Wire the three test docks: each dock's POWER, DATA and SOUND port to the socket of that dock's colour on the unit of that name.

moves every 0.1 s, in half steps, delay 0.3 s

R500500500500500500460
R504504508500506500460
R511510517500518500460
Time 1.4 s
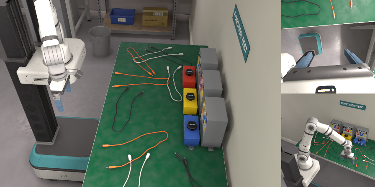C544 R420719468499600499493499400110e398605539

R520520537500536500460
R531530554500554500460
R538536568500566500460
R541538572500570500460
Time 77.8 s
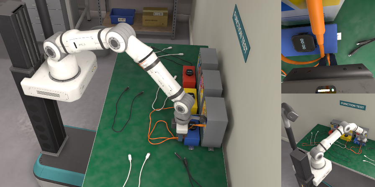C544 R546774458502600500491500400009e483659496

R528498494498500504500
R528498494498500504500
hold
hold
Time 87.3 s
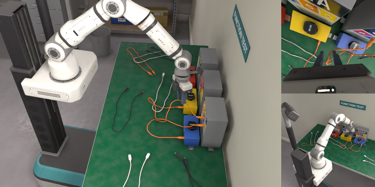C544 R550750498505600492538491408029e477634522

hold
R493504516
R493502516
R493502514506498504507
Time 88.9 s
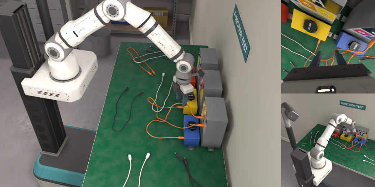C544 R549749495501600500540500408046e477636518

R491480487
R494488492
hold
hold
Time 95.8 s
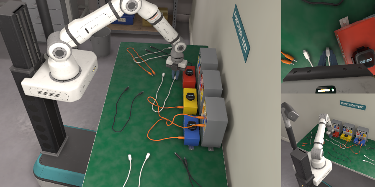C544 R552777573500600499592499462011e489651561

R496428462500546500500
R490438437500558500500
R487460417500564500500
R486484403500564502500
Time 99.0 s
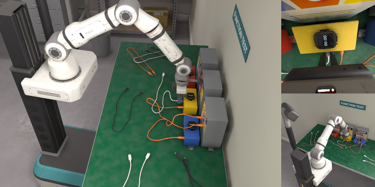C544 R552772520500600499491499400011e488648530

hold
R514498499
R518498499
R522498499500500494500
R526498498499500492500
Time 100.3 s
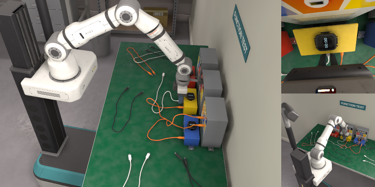C544 R553772520501600499491499400011e488648530

hold
R498498500500500500514
hold
hold
hold
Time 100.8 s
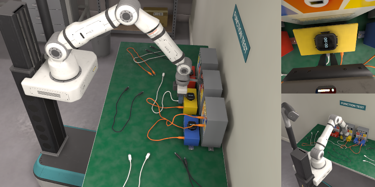C544 R553772520501600499491499400011e488648530

hold
hold
R496484500
R490464503500498500500
R483442515500490500500
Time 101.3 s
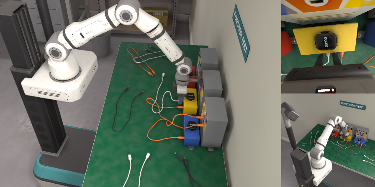C544 R553772520501600499491499400025e488647530

R476434534500478500500
R474458566500458502500
R476490592500438502500
R478508604500430500500
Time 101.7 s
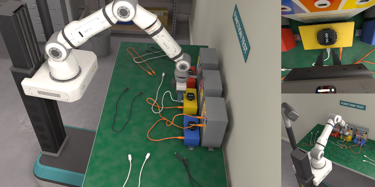C544 R550763522501600499496499400025e483639532

R477510606500428500500
R477508606500428500500
R477508606500428502500
R477508604500430502500
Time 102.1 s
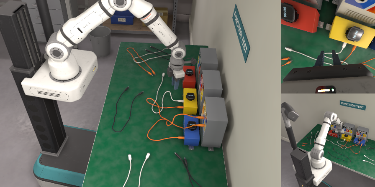C544 R545761541501600499541499409025e480635544

R476508602502430500500
R478508598502434500500
R479508587500440500500
R486506563500456500500
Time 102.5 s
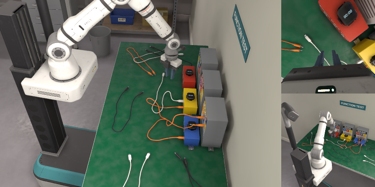C544 R540763564500600499582499442025e479635556

R490502539500474500500
R497500518500488500500
hold
R500500500
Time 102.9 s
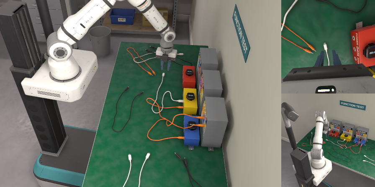C544 R536764581501600499598499479025e478636564

hold
hold
hold
R498510496
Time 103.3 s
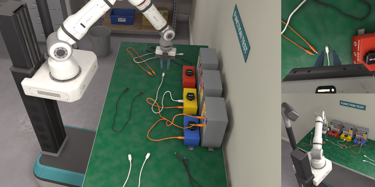C544 R536764582501600499598499481025e478636565

R494522492502498502500
R491538491502496502500
R493548490500496500500
R496542494
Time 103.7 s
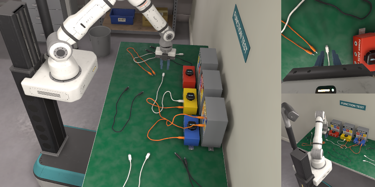C544 R535768581500600500598500482025e478637565

R498530498
R500518500
R500512500
R500506500
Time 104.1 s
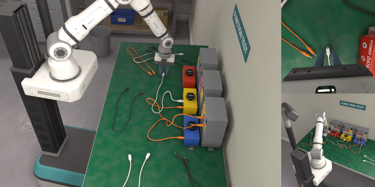C544 R535775580500600500599500484025e482642565

hold
R500502500500500500475
hold
hold
hold
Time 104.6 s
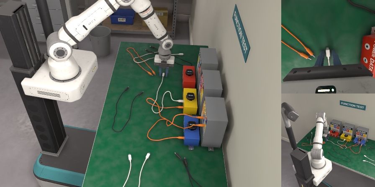C544 R535777580500600500599500484025e483643565

hold
R498502500
hold
hold
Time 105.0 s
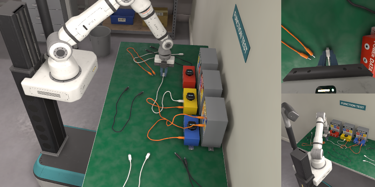C544 R535777580500600500599499484011e483643565

R498488498500504500500
R500470496500510500500
R503440492500518500500
R505418488502526500500
R510408473502536500500
R515414455500542500500
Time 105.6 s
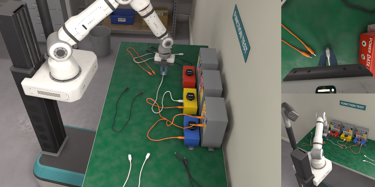C544 R535770579501600500597499476011e480639564

R526434434500546502500
R531456418500550502500
R534474408500550500500
R536484404500548498500
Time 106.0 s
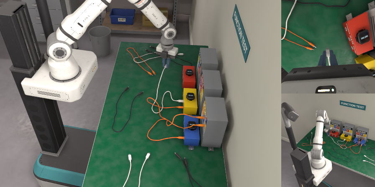C544 R539752567500600501583500444011e473629556

R538488403500548498500
R536490404498548500500
R536488404498548500500
R536488404500548500500
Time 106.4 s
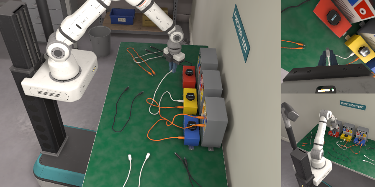C544 R546748549502600501561500421011e475630546

R536488404500548500500
R536490404500548500500
R536492410498546498500
R539496415498542498500
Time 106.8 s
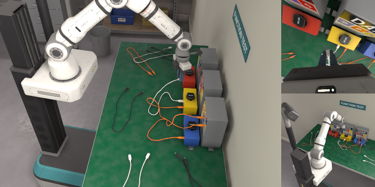C544 R554746528501600500528500404011e478633535

R542504431500534500500
R543514449500524500500
R536518470498514500500
R527516488
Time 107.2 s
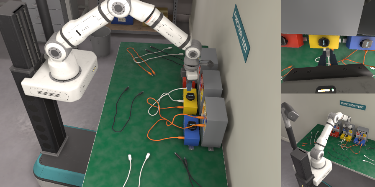C544 R562745510502600500497500400011e483641526

R514510497
R504504500500500498500
hold
hold
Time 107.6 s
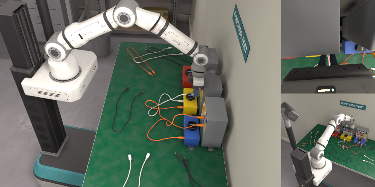C544 R569749506501600499491499400011e487648524

R504498502
R510496501
R512496501
R510498499500500498500
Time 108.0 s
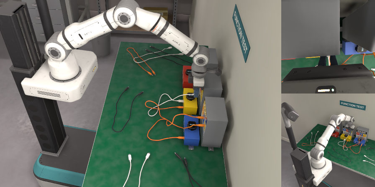C544 R569749506502600499491499400011e487648524

R510498499
R510498499
R512498499
R514498499500500496500
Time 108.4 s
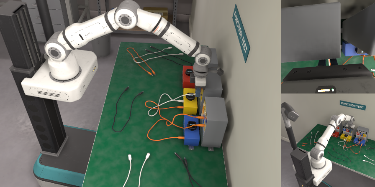C544 R571748506502600499491499400011e488649524

hold
hold
R516498499
R520500499500500494500
R526500498
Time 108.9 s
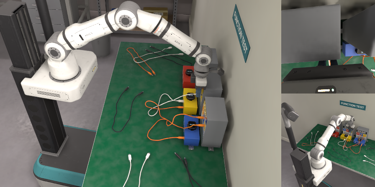C544 R571748506502600499491499400011e489650524

R528500498499500492500
hold
hold
R514498499
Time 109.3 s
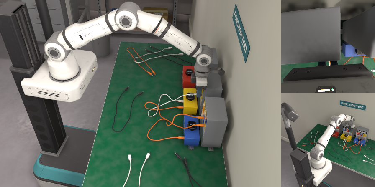C544 R572748506502600499491499400011e490652524

R504498500500500496500
R500498500500500498500
R496498500500500500500
hold
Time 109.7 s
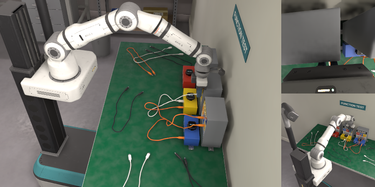C544 R572748506503600499491499400011e489650524

hold
R496498500500500502514
hold
hold
hold
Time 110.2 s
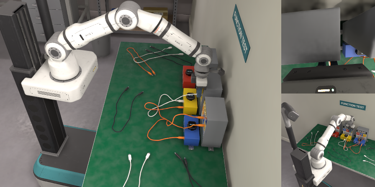C544 R572748506503600499491499400011e489650524

hold
hold
hold
hold
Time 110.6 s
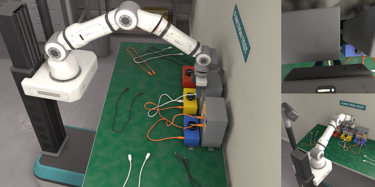C544 R572748506502600499491499400025e489650524

R494484500
R484470507500502500500
R466470530500512500500
R454484557500524500500
R447504576500532500500
R447520584500536500500
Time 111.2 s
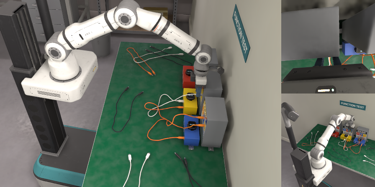C544 R569744507502600499489499401025e485644526

R447526585500538502500
R447526585500538502500
R447524585500538502500
R447526584502538500500
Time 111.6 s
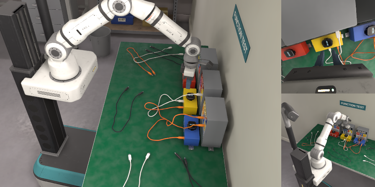C544 R557747526502600498462499408025e480635535

R449526585502538500500
R447526585502538502500
R447526585502538502500
R449526585500538502500
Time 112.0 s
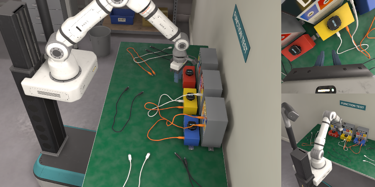C544 R547752542502600499440500420025e477631544

R449524585500538500500
R449526585502538500500
R449526581502536500500
R453524575502534502500
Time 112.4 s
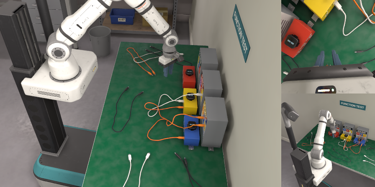C544 R536758561501600499420500440025e474630554

R464518558502526502500
R476510538502516500500
R489504517500508500500
hold
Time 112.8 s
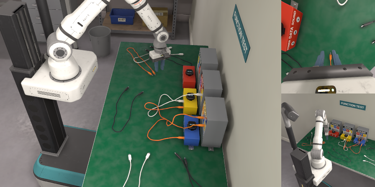C544 R525763578500600499407500462025e472630563

R500500500
hold
R498500502500500500490
R495508512500498500500
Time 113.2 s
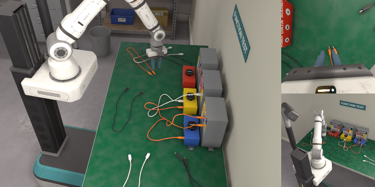C544 R523764581500600499405500467025e472630565

R488518525
R479530541502496500500
R475540550502494500500
R480542537500496500500
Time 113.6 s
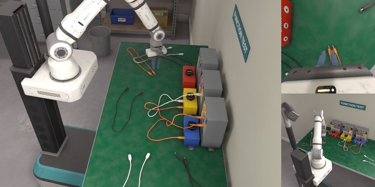C544 R522766584500600500406500467015e472631567

R493538516
R500526500
R502516494
R505506486
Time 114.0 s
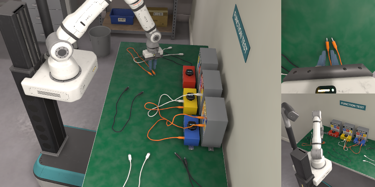C544 R518775591500600500407500464015e475636573

R507502480
R509500477
R507500480
R505498488
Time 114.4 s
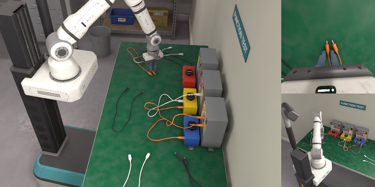C544 R519777588500600500407500464015e476638572

hold
hold
hold
hold
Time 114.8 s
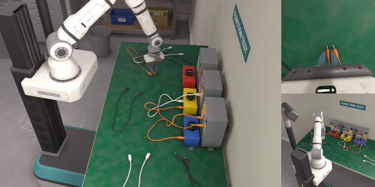C544 R520777586500600500407500464015e477638570

hold
R500502500
R500502500500498500485
hold
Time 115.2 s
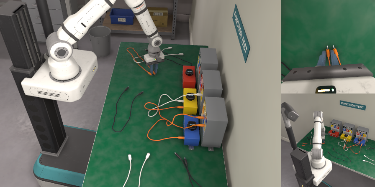C544 R520777586500600500407500464015e477638570

hold
hold
hold
hold
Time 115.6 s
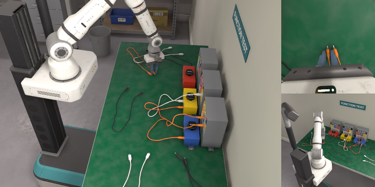C544 R520777586500600500407500463010e477638570

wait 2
R502488498500494500500
R506472494500484500500
R517454483500466500500
R528446470500448500500
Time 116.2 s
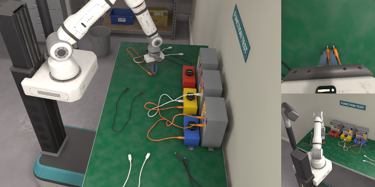C544 R520777586500600500407500463009e477637570

R541454455500438500500
R551468447500434500500
R560486438498434498500
R564500434498434498500
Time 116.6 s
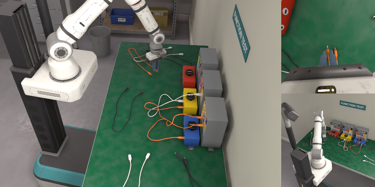C544 R525767581501600500422501437009e474632564

R564508436500438500500
R564514442500444500500
R557524454500454498500
R548532467500468498500
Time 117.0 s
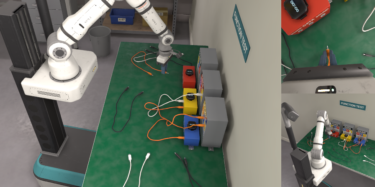C544 R538765568501600500461500408009e480636556

R535530482500482498500
R522524493
R510512499498498500500
R502504500
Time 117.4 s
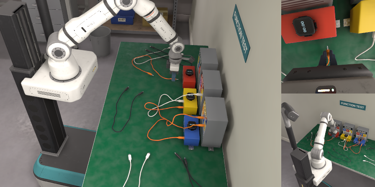C544 R550770559501600500490500401009e487645552

hold
hold
hold
hold
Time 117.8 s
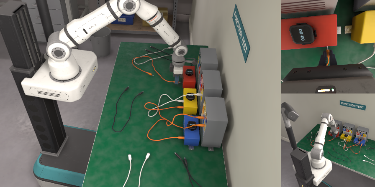C544 R551773558501600499492499400009e488647552

hold
hold
R506498500
R512496499
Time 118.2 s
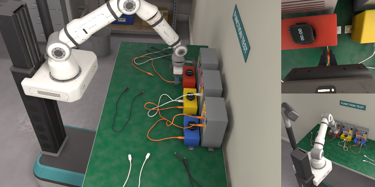C544 R551773558501600499492500400009e488647552

R512498499
R510500499
R508500499
R508500499500500498500
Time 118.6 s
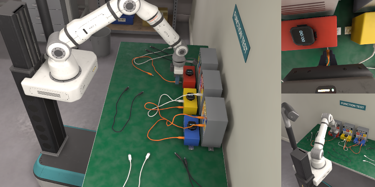C544 R553772558501600499491500400009e489648552

R510498499
R512498499
hold
hold
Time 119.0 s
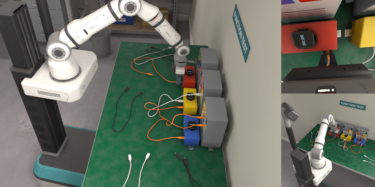C544 R554773558501600499491499400009e489649552

hold
R516498499502500496500
R522498499
R522498499500500496500
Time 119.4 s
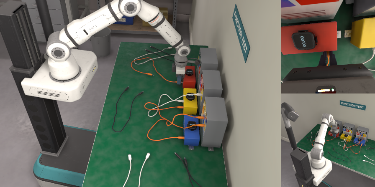C544 R555773558500600499491499400009e489649552

hold
hold
R520498499
R522498499
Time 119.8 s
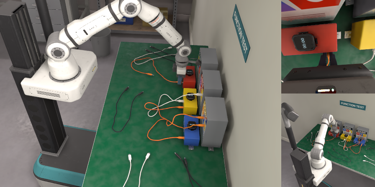C544 R556773558500600500491500400009e490650551

R524500498
R526500498499500492500
R528500498
R530500498
R530500498499500490500
